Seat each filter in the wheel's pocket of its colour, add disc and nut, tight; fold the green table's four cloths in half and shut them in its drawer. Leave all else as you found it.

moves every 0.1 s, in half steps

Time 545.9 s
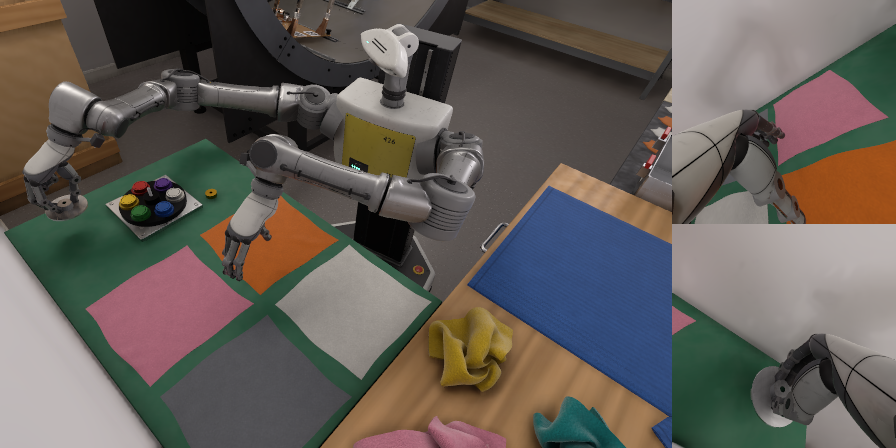C546 R353669426499600500432499427022t515531634i526569635m507570635r489546560e398646525 L461674396500600500550500586104t509510633i525388635m507387635r489387631e557627389

R573498545501468499500t500518495i498492498
R572498546501468499500t500518495
R572498546500470497500t500518495
R572498546500470497500t500518494e510480565
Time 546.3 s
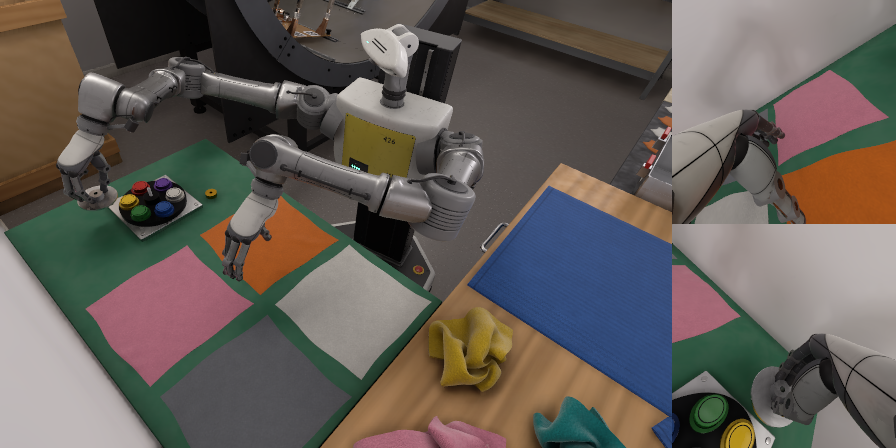C546 R365669434499600500447499415022t515531634i525569635m507570635r489546560e399644541 L461674396500600500550500586104t509510633i525388635m507387635r489387631e557627389

R572498546500470497500t500518494
R572496546500470497500t500518494
R569498543500472497500t500518494
R563500541501478499500t500518495
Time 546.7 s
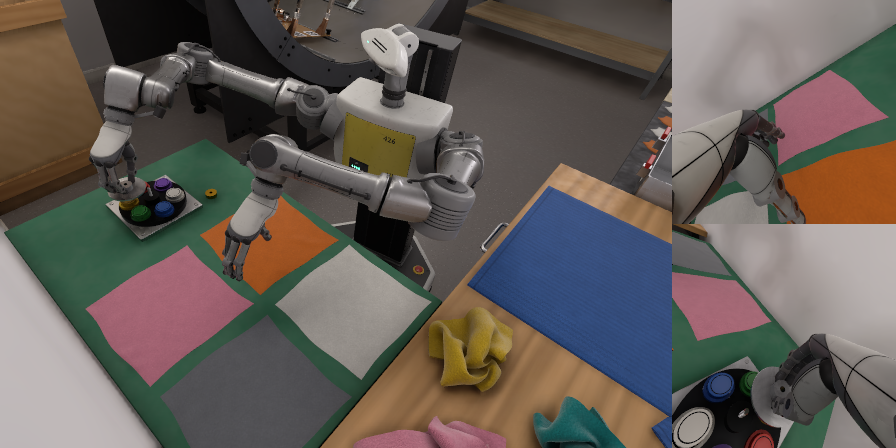C546 R381669444499600499468499405022t515531634i525569635m507570635r489546560e402639554 L461674396500600500550500586104t509510633i525388635m507387635r489387631e557627389

R553504534501486499500t500518495
R542508526t500518495
R524510515t500518495
R510512507t500518494
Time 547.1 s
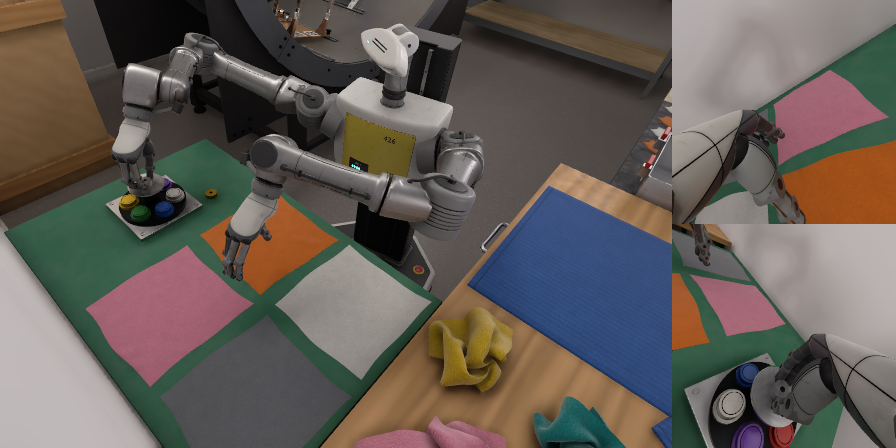C546 R389671450499600500474500404022t515531634i525569635m507570635r489546560e405637561 L461674396500600500550500586104t509510633i525388635m507387635r489387631e557627389

Rt500518494
R503502500t500518494
Rt500518495
Rt500518495
Rt500518495
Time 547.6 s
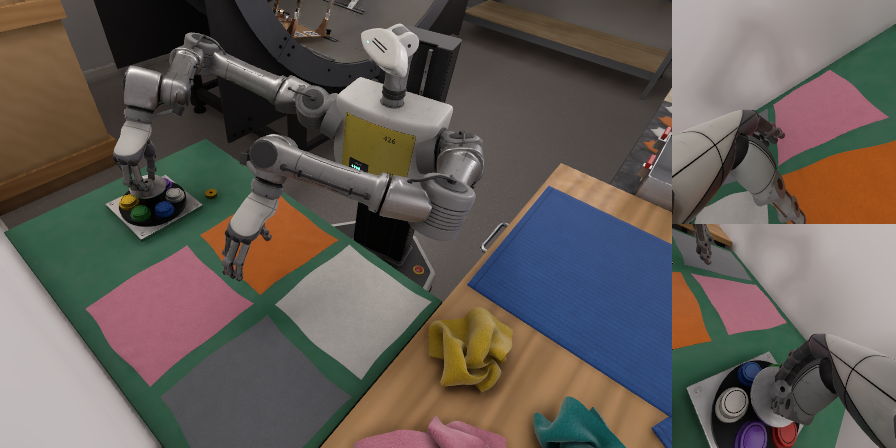C546 R389672450500600500474500404022t515531634i525569635m507570635r489546560e405637561 L461674396500600500550500586104t509510633i525388635m507387635r489387631e557627389

Rt500518495
Rt499518494
Rt499518494
Rt499518495
R501498501499500499500t499518495
R500498503497500497500t499518495
R500500503t499518495
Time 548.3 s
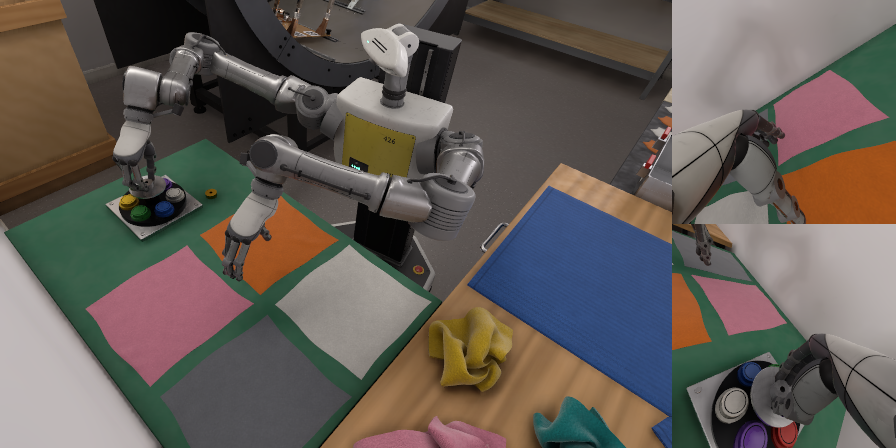C546 R389672450501600499474499404022t515531634i525569635m507570635r489546560e405637562 L461674396500600500550500586104t509510633i525388635m507387635r489387631e557627389

R501500501t499518494
R503500500500500500500t499518494
R503500500t499518494
R503500500t499518495
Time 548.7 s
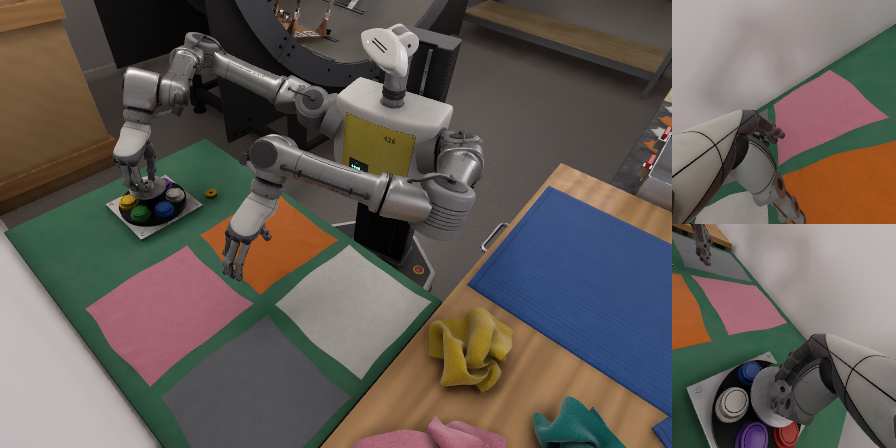C546 R389673450501600499474499404022t515531634i525569635m507570635r489546560e405637562 L461674396500600500550500586104t509510633i525388635m507387635r489387631e557627389

R504500501t499518495
R504502501t499518495
Rt499518495
R501500501t499518495
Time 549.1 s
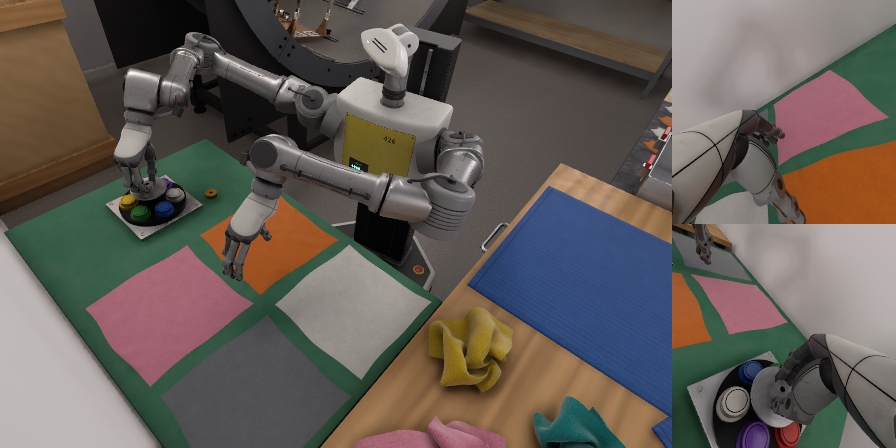C546 R389674450501600499474499404022t515531634i525569635m507570635r489546560e405637562 L461674396500600500550500586104t509510633i525388635m507387635r489387631e557627389

R501500501t499518495
R501502501t499518495
Rt499518495
Rt499518494
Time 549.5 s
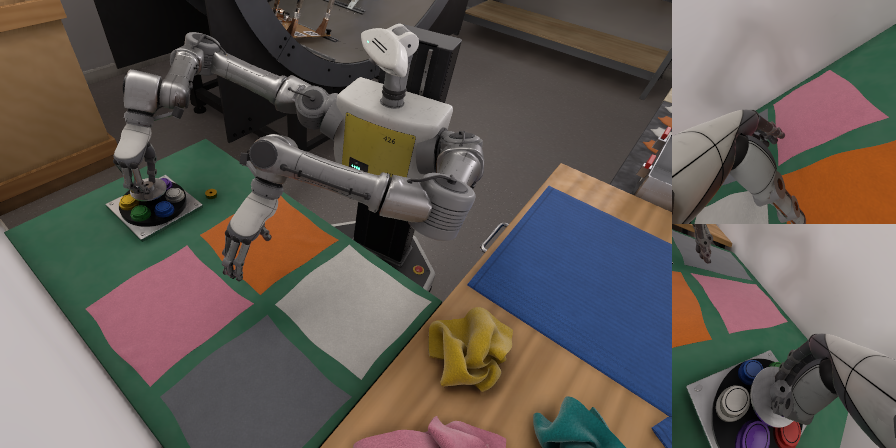C546 R389674450501600499474499404022t515531634i525569635m507570635r489546560e405637562 L461674396500600500550500586104t509510633i525388635m507387635r489387631e557627389

Rt499518494
Rt499518495m499491497
Rt499518495
Rt499518495
Rt498518494i499491497
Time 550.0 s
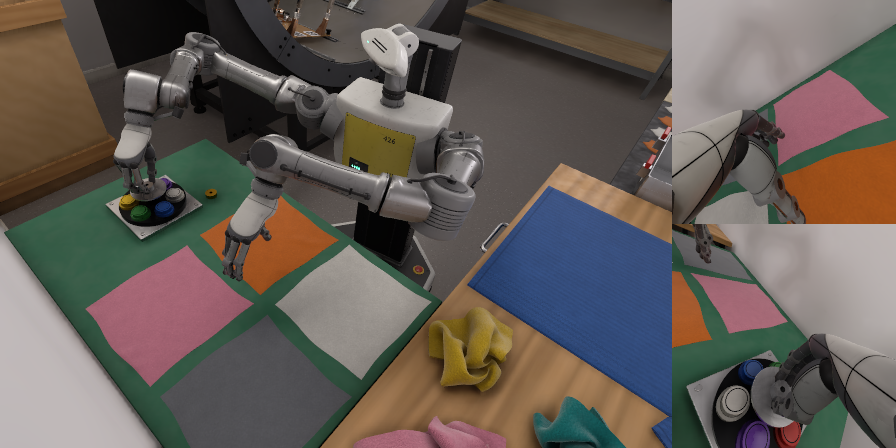C546 R389674450501600499474499404022t515531634i525569635m506570635r489546560e405637562 L461674396500600500550500586104t509510633i525388635m507387635r489387631e557627389

R504498501t498518494
R504500501t498518495
R503502500t498518495
R503504500t498518495
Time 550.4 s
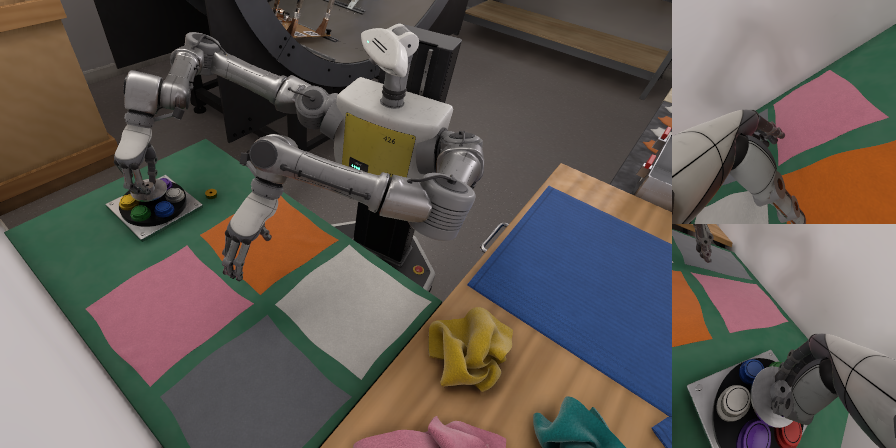C546 R389675450501600499474499404022t515531634i526568635m506570635r489546560e405637562 L461674396500600500550500586104t509510633i525388635m507387635r489387631e557627389

R503506500t498518494
R504506501t498518494
R504506501t498518495
R501506501t498518495
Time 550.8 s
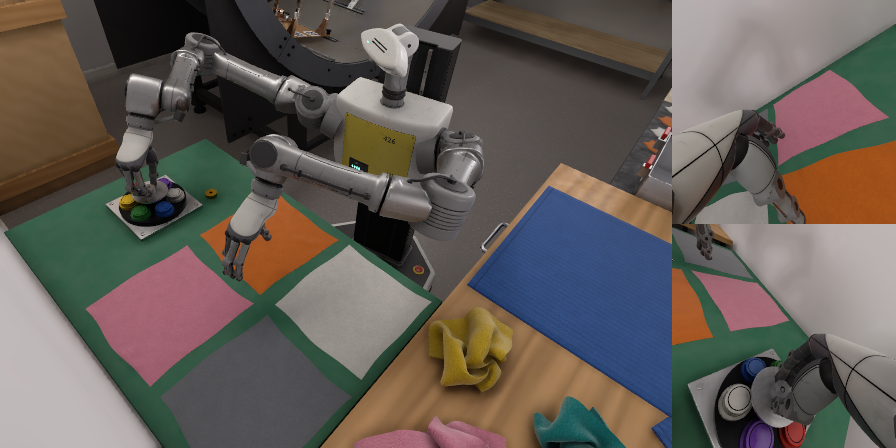C546 R389677450501600499474499404022t515531634i526568635m506570635r489546560e405637563 L461674396500600500550500586104t509510633i525388635m507387635r489387631e557627389

R501506501t498518495
R501506501t498518495
R503506500t498518495
R503504500t498518494
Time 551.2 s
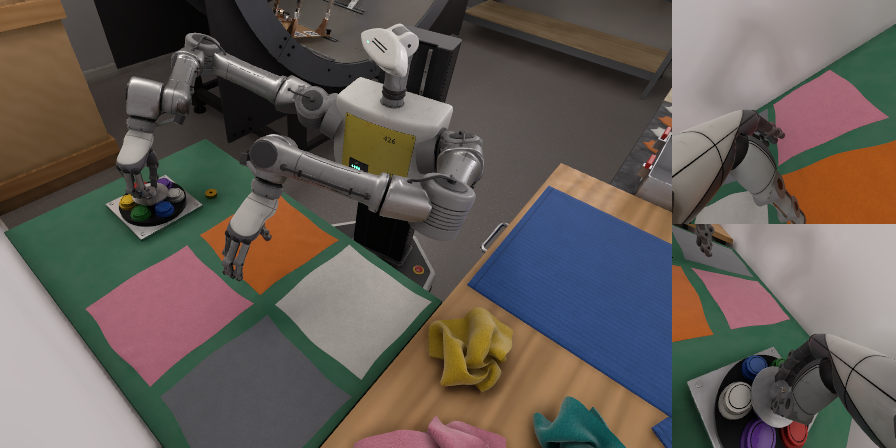C546 R389679450501600499474499404022t515531634i526568635m506570635r489546560e405638563 L461674396500600500550500586104t509510633i525388635m507387635r489387631e557627389

R503504500t498518494
Rt498518494
R503500503t498518495
R503500503t497518495
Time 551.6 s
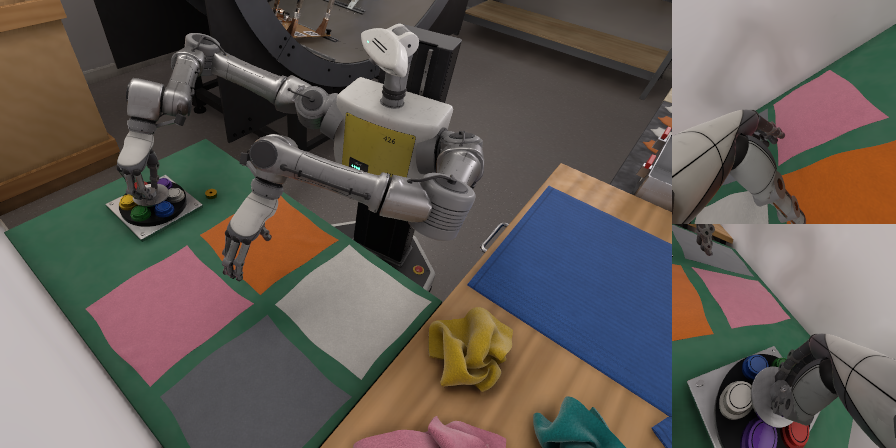C546 R389679450501600499474499404022t515531634i526568635m506570635r489546560e405638563 L461674396500600500550500586104t509510633i525388635m507387635r489387631e557627389

Rt497518495
R503500500t497518495
Rt497518495
Rt497518495
Rt497518495
Rt498514496i499494498m500493497
Rt499505499i500498499m500498499
R503498500t500499500i500501500m500501500
hold
Rt500499500i500501500m500501500
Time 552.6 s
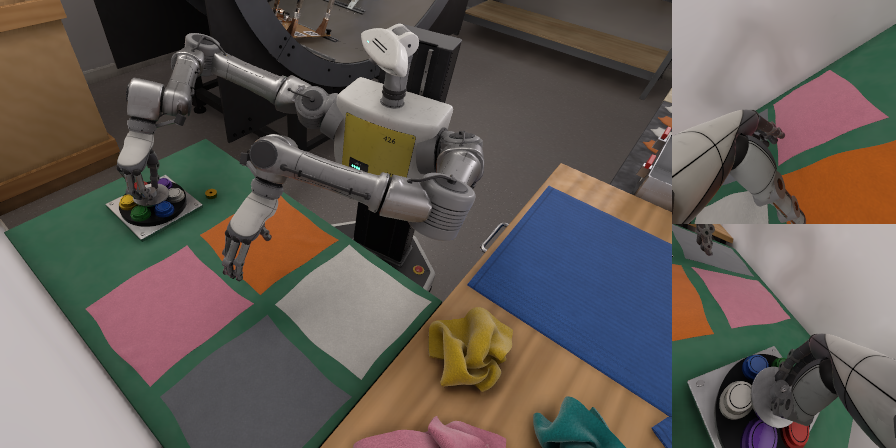C546 R389679450501600499474499404026t515529634i526570635m506572635r489546560e405638563 L461674396500600500550500586104t509510633i525388635m507387635r489387631e557627389

Ri500501500m500501500
Rt500497500i500503500m500503500
Rt499493500i500507500m500507500r500499503
Rt499492500i500507500r500498506
Rt499493500r500497507
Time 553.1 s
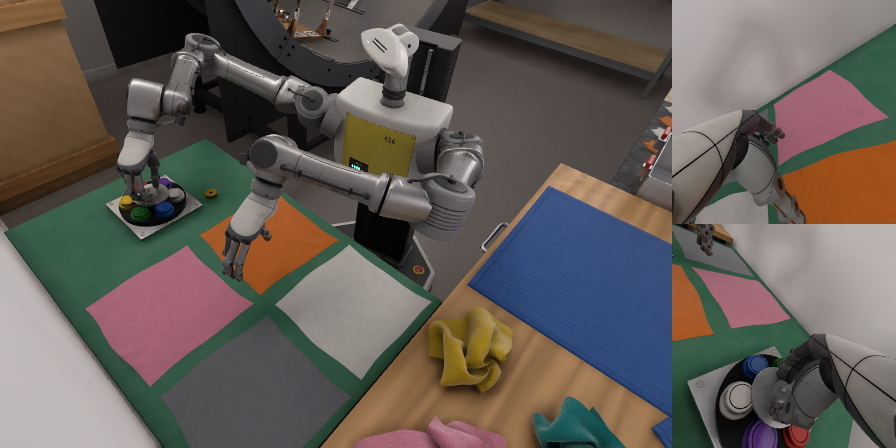C546 R389679450501600499474499404039t514522634i526577635m507578635r489544565e405638563 L461674396500600500550500586104t509510633i525388635m506387635r489387631e557627389

Rt499495500r500499506
R501496501r500500505
R501494501i500501500m500501500
R501490501t500501500r500500502
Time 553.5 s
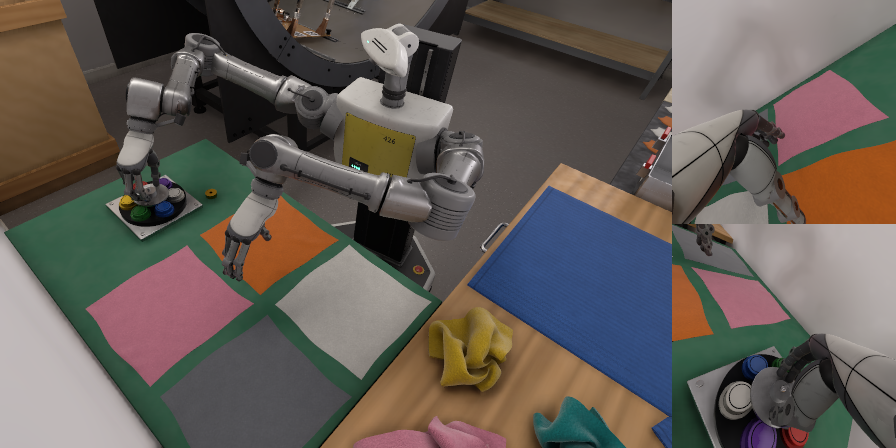C546 R389679450501600499474499404043t513519634i526578635m507579635r489544570e405638563 L461674396500600500550500586104t509510633i525388635m506387635r489387631e557627389

R504484501t500503500
R504480501
R503476500m500499500
R503474500m501500500
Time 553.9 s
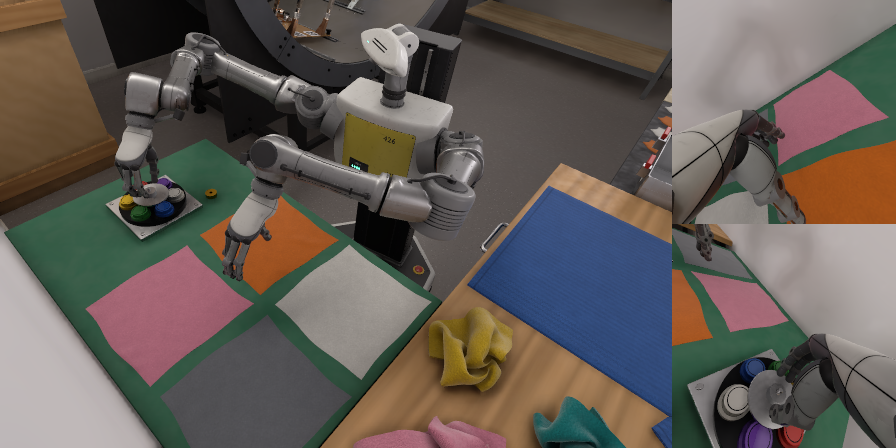C546 R389675450501600499474499404041t514522634i526579635m507579635r489544571e405637563 L461674396500600500550500586104t509510633i525388635m507387635r489387631e557627389

R507470501500496500500
R516470507500484500500m500501500
R524472509500470500500i500501500
R530480512500464500500
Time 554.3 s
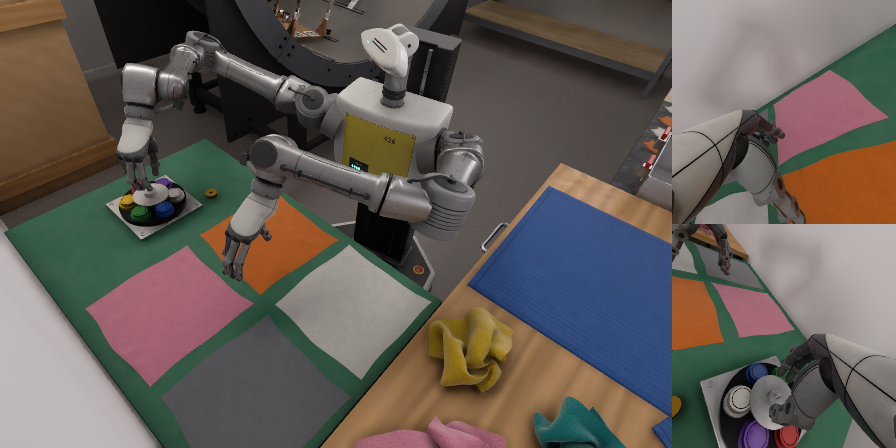C546 R392670451501600499488499401041t514522634i526579635m507579635r489544571e405636563 L461674396500600500550500586104t509510633i525388635m506387635r489387631e557627389

R536486512500462500500
R537492513500460500500
R540496513500460500500
R539498515500462500500
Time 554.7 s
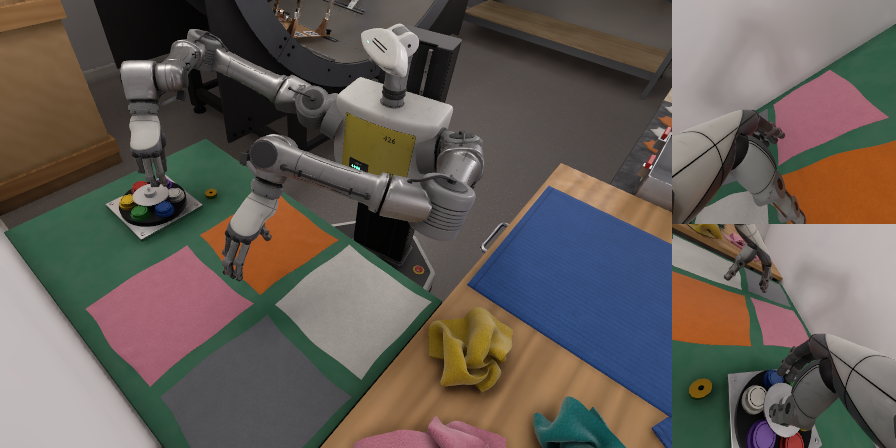C546 R398669454501600499512499401042t514522634i526580635m507580635r489544571e406635564 L461674396500600500550500586104t509510633i525388635m507387635r489387631e557627389

R539498515500462500500
R539498515500460500500
R540498513501460499500m500501500
R540498513501460499500
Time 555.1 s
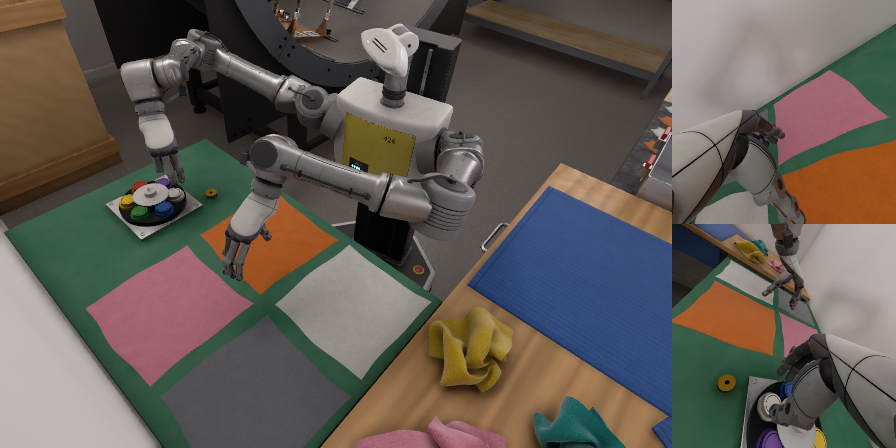C546 R407669457501600499542499409042t514522634i526580635m507580635r489544571e406635564 L461674396500600500550500586104t509510633i525388635m507387635r489387631e557627389

R540498513503460500500
R539500515501462501500e494502483
R539498515500462500500t500499500i500501500
R540498516501460499500
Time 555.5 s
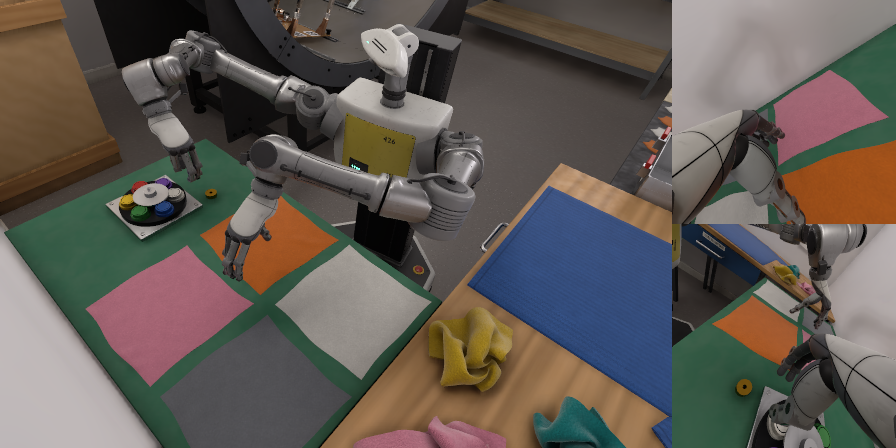C546 R413669459500600499563499422042t514522634i526580635m507580635r489544571e405635562 L461674396500600500550500586104t509510633i525388635m507387635r489387631e557627389

R539502515501460499500
R537506513501460499500
R537512513503462500500
R531520510501462501500
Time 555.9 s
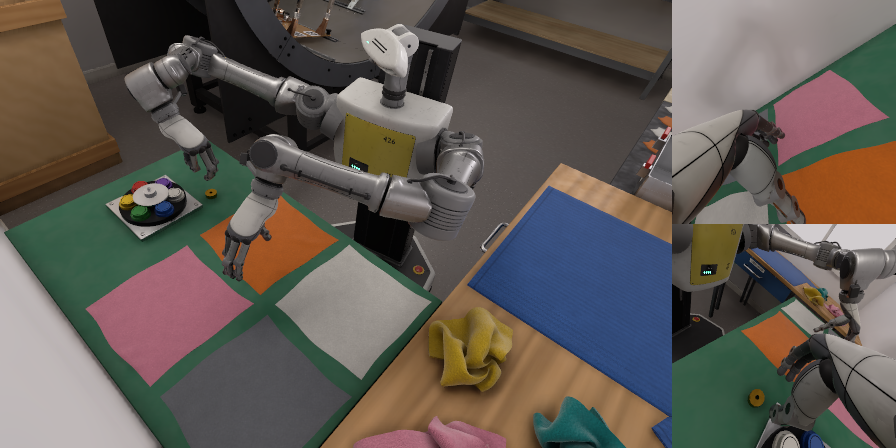C546 R422671462500600500584500446043t514521634i526581635m507580635r489544571e403638558 L461674396500600500550500586104t509510633i525388635m507387635r489387631e557627389

R526528508500462500500
R516532507500468500500
R509534503500476500500m500501500
R504532501501486499500
